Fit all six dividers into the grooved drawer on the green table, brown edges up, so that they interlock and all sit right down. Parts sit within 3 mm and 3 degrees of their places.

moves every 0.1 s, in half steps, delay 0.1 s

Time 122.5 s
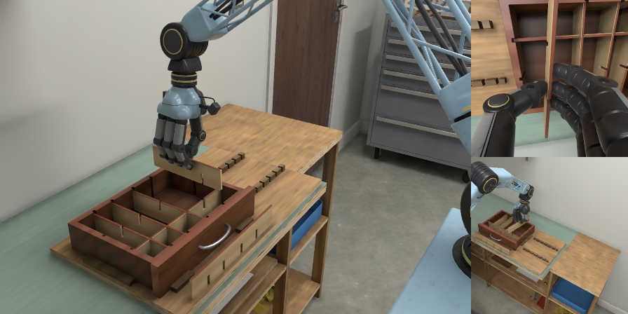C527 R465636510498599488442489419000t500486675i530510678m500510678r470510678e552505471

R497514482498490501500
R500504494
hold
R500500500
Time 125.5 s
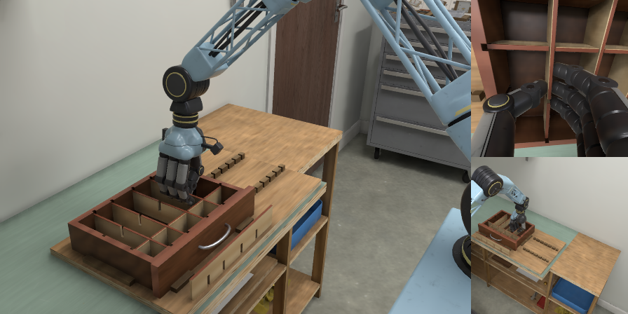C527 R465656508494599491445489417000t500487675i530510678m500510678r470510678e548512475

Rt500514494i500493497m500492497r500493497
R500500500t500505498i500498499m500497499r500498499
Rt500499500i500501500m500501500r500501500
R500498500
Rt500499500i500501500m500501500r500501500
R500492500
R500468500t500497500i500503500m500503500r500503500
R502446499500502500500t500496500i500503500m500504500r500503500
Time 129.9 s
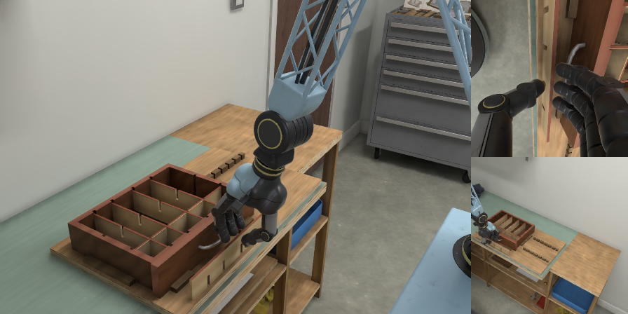C527 R500654464474595518421469553013t500480676i530517678m500517678r470517678e555482427

R502506499
R500514500
R500520500
R500514500
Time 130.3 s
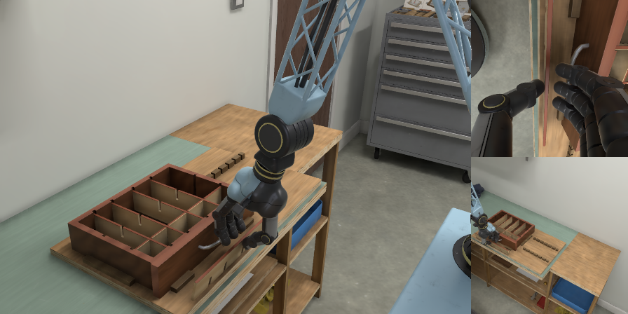C527 R500657463474595518421469553013t500480676i530517678m500517678r470517678e553483429

hold
hold
Rt500502500i500498500m500497500r500498500
Rt500505500i500495500m500494500r500495500
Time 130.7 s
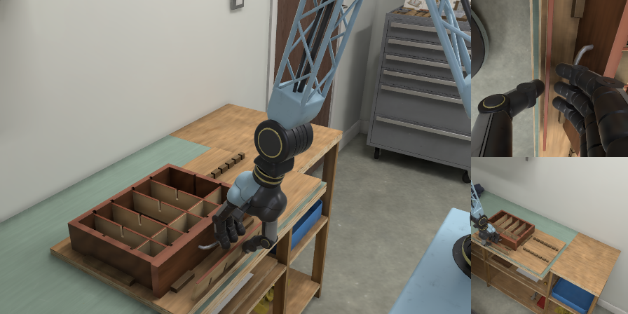C527 R500658463474595518421469553013t500481676i530517678m500516678r470516678e552483430

hold
Rt500505500i500495500m500494500r500495500
Rt500505500i500495500m500494500r500495500
Rt500500499i500495500m500499499r500495500
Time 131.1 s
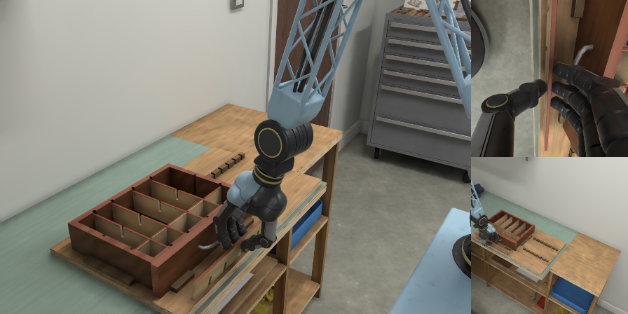C527 R500658463474595518421469553003t500485676i530511678m500511679r470511678e552483430

Rt500504498i500498499m500497498r500498499
Rt500511495i500496498m500494497r500496498
Rt500519492i500494496m500491496r500493496
Rt500520491i500492496m500490496r500491496
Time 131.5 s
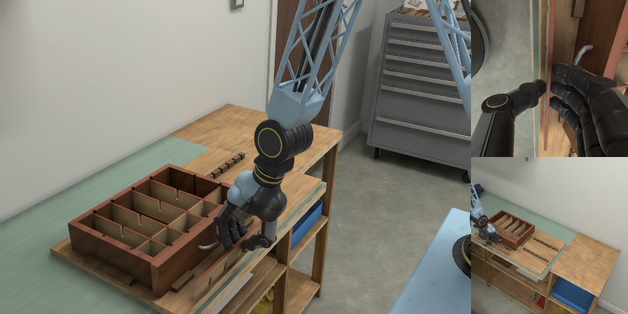C527 R500658463474595518421469553002t500485676i530510678m500510678r470510678e552483430

R500494500i500491496
R500470500m500489496
R500442500
R502414499
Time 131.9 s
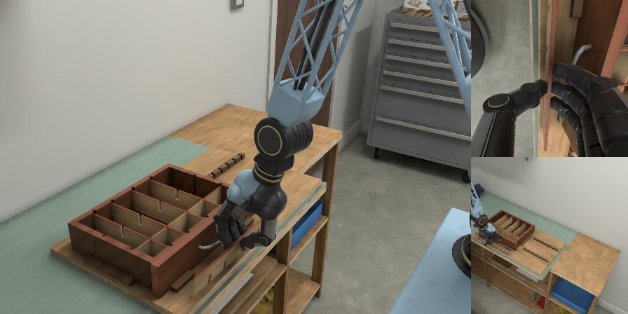C527 R500654463474595518421469553000t500486676i530510678m500510678r470510678e557480425

R497400503e583460436
R472410517497500497500
R446432535496500493500
R419464549493500492500
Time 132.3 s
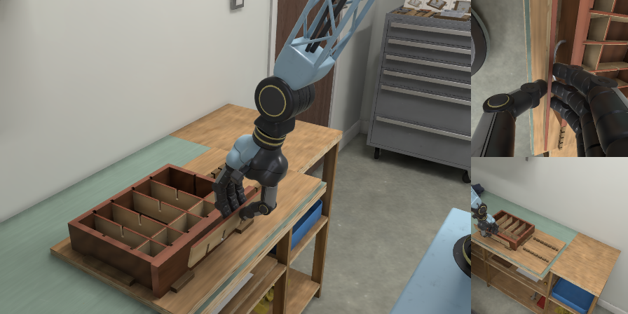C527 R496634466475595516421470553000t500486676i530510678m500510678r470510678e569474416

R408486556491500492500
R405498560491500492500
R405500560494500493500
R404500558494500493500
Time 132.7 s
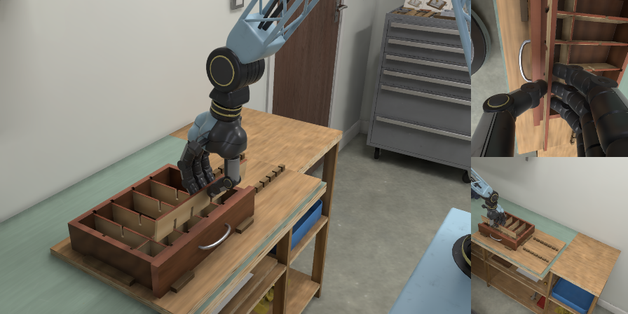C527 R477631478481598510419479555000t500486676i530510678m500510678r470510678e554481425

R405500560494500493500
R408506556494500493500
R419512549494500495500
R442524536497500497500
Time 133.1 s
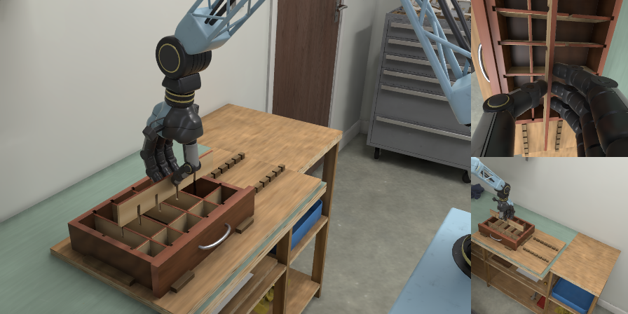C527 R455633491488599505418487556000t500486676i530510678m500510678r470510678e538493435

R467532522
R486522508501500502500
hold
hold
